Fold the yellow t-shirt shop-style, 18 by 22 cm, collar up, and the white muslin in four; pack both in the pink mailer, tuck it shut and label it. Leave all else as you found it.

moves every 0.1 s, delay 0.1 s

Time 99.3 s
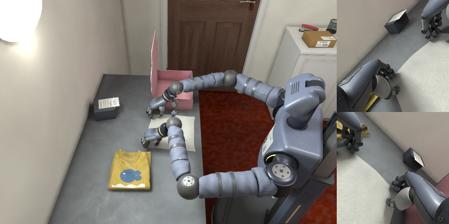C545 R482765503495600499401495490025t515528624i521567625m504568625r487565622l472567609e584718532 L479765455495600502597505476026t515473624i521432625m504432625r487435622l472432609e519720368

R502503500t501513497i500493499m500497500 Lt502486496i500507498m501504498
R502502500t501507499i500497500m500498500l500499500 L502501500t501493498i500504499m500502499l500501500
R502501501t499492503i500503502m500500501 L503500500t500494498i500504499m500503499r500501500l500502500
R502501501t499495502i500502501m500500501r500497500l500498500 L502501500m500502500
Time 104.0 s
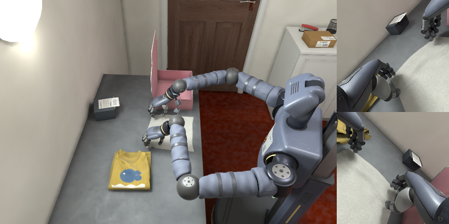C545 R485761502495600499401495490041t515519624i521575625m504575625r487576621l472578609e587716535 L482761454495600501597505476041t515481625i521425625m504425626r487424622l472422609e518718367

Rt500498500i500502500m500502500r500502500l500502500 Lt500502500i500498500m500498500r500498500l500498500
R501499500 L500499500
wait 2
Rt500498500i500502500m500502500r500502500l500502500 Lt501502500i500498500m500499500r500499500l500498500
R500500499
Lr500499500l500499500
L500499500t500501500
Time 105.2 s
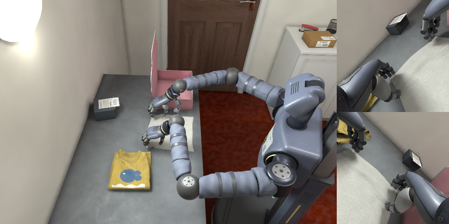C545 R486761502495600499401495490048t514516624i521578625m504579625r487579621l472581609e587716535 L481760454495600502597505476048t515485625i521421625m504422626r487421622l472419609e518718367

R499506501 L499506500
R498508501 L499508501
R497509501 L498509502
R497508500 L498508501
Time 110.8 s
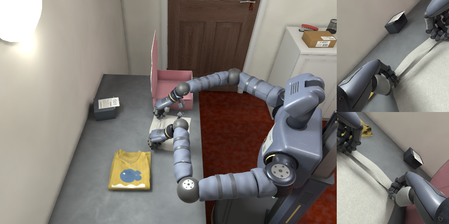C545 R489765503491600499401491490000t516545621i521558624m504555623r487553621l472556610e591719538 L485765454491600502597509476000t516456621i522442625m504445624r487447622l472445609e519722366

R503489499499500504500 L503489499501500504500
R503490500499500503500i499491497 L502490499501500504500i499510497
R502491500500500503500 L502491500501500503500m500503499
R502492500500500503500 L502492500501500503500t501488495r500501500
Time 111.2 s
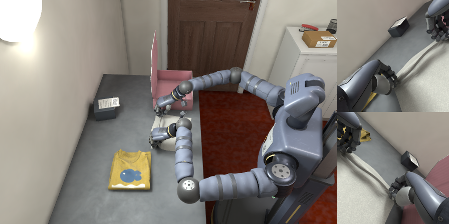C545 R490761503486599498402486490000t516545621i521558625m504555623r487553621l472556609e594719540 L486761454486599504596514476000t516456622i522442625m504446624r487448622l472446609e519721364

R502494500500500503500i500490497m501498500 L502493500i499511496l500501500
R501497500 L501496500500500501500m500503499
Rl500499500
Rt501511496m500498499r500499500 L500501500
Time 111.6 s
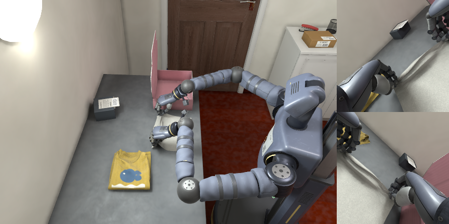C545 R491759503483598498402483490000t516545621i521557625m504555624r487553621l472555610e595718541 L486758454483599504596517476000t516456622i522442625m504446624r487448622l472447609e519720364

Ri499490497
hold
Rt501512495m500497499r500499500l500499500
R499502500500500499500i499489496 L499502500
R498504500500500498500 L498504500499500498500
R497506500500500497500m500497499r500499500 L498506501499500497500
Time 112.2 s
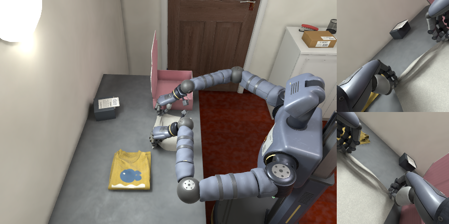C545 R490759503483599498402483490000t516545622i521557625m504555624r487552621l472554610e595718541 L486759454483599504596517476000t516456622i522442625m504446624r487448622l472447609e519720364

R497507500500500497500 L497507501499500497500
R496507500500500496500 L496507501499500496500
R495507500501500495500 L495506501499500495500
R495504499501500495500t500508497i499491497m500498499r500501500l500501500 L495505501499500495500t500491497i499509497m500502499r500499500l500499500
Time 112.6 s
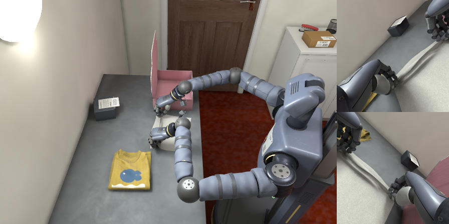C545 R489762503489599498401488490000t516545622i521557625m504554624r487551621l472554609e592719539 L485762454489599502596511476000t516457622i522442625m504446624r487448622l472447609e519721365

R495502500500500496500t500498500i500497499m500502500r500506500l500505500 L495503500499500496500t499501500i499503499m500497500r500494500l500494500
R496500500500500497500t499490502i500502500m500506501r500509500l500507500 L496501501499500497500t499509502i499498500m500494501r500492500l501494500
R497500500500500497500t499489502l501506500 L496500501500500498500t499510502r500493500l500494500
R497500500501500498500t499487502i500507500m500507501r500507500l500507500 L496500501500500498500t499513502i500494500m500493501r500493500l500493500
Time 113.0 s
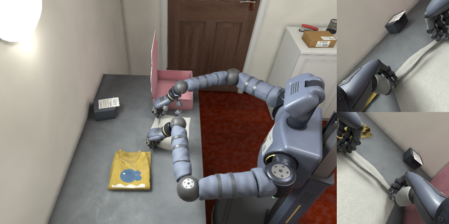C545 R487763503495600499401495490000t516542622i521557625m504556624r487556621l472558609e588718536 L483763454495600501597505476001t516459623i521443625m504443625r487444622l472442609e519721367

R497500500501501498500t500494501i500504500m500503500r500503500l500504500 L496500500499500498500t500506501i500497500m500497500r500496500
R497500500t500494500i500506500m500506500r500506500l500507500 L496499501499500498500t500506500i500494500m500495500r500494500l500493500
R497500499500500499500t500498500i500503500m500503500r500503500l500504500 L496499501500500498500t500502500i500497500m500497500r500497500l500496500e499494503
R497499500t500495500i500506500m500506500r500506500l500506500 L496499500t500505500i500494500m500494500r500495500l500495500e499494502
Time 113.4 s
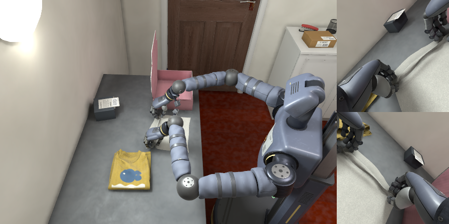C545 R486763503498600500400498490017t515531624i521563625m504563625r487563621l472565610e586718534 L481763454498600500597502476018t515470624i521437625m504437625r487437622l472435609e519721368

R496498500500500499500t500497500i500503500m500503500r500503500l500503500 L495498500500500499500t500503500i500497500m500497500r500497500e500499501
R496498500t500494500i500505500m500505500r500505500l500505500 L496498500t500505500i500495500m500495500r500495500l500495500
R497498500t500497500i500502500m500502500r500503500l500503500 L496499501499500499500t500503500i500498500m500497500r500497500l500497500
R497498500t500496500i500504500m500504500r500504500l500504500 L497499501t500504500i500496500m500496500r500496500l500496500
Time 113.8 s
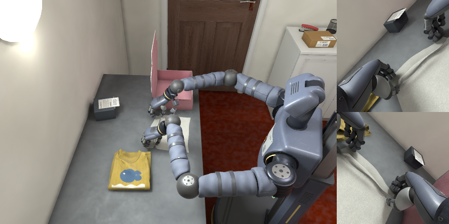C545 R484763503500600500400499490027t515526624i521568625m504568625r487569621l472571610e584717532 L480762455500600500597500476027t515474624i521432625m504432625r487432622l472429609e518719369

L497498501500500499500
R499499500500500499500
hold
hold
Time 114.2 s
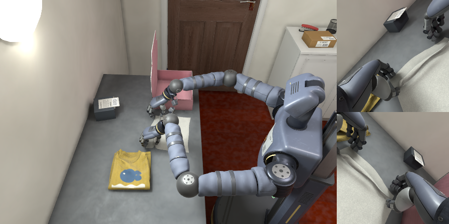C545 R483762503500600500400500490034t515523624i521572625m504572625r487572621l472574610e584717531 L478762455502600500597498476035t515478624i521428625m504428625r487428622l472426609e518719370

hold
R501494500t500498500i500501500r500501500l500501500 L501494500t500501500i500499500m500499500r500499500l500499500
R502489500t500497500i500502500m500502500r500502500l500502500 L503489499t500503500i500498500m500498500r500498500l500498500
R507487499500500499500 L508487498r500498500
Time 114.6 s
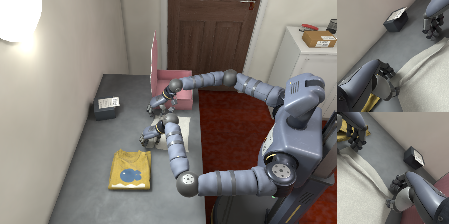C545 R484761503501600500400500490035t515522624i521572625m504572625r487573621l472575610e583716531 L478761455502600500597498476035t515478624i521428625m504428625r487427622l472425609e518719370

R513488499t501497500i500503500m500503500r500503500l500503500e507491508 L513489498t500503500i500498500m500497500r500497500l500497500
R518492499i500502500e511492512 L517492498i500498500
R520497498 L520497498t500502500
R521502497t500499500 L522502497
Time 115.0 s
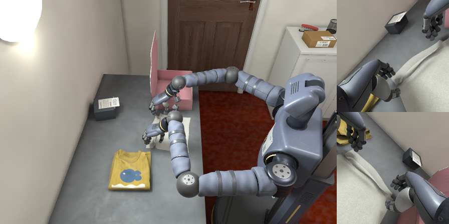C545 R489757502501600500400501490041t515519624i521575625m504575625r487576621l472578610e587713534 L484757454502600500597498476041t515481624i521425625m504425625r487424622l472422609e518717368

R520505497500501500500t500499500i500501500m500501500 L521505497i500499500r500499500
R517510498 L517510498
R512514499 L512513499e501505498
R506515499 L506515499e500502498
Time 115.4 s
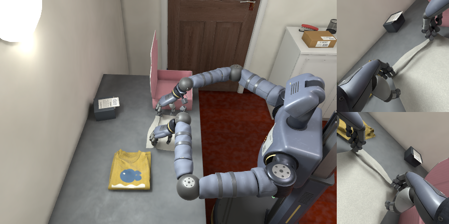C545 R497759501501600500400501491043t515518624i521576625m504576625r487576621l472578610e593714540 L492759453501600500597499476043t514482624i521424625m504424625r487423622l472422609e519719366

R503513500 L503514500e500503499
R501508500 Le501506499
L500501500
hold
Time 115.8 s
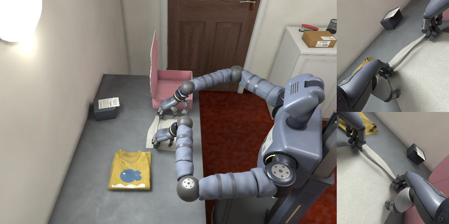C545 R499764501501600500400501491044t515518624i521576625m504576625r487576621l472578610e594716541 L494764453502600500597498476043t514482624i521424625m504424625r487423622l472422609e519720366

hold
R500500500
R500501500 L500501500
R500502500
